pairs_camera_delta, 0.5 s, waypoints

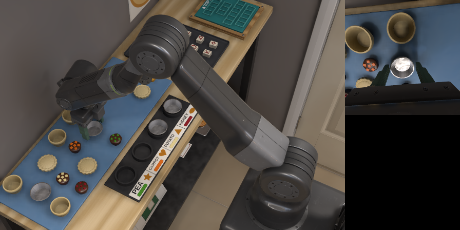R -240 37 1478, 0 61 79, 49 -69 53, 64. Base. Camera 1226, 0 -61 -79

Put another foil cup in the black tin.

position x=+0 y=-8 z=-12 grip=-11
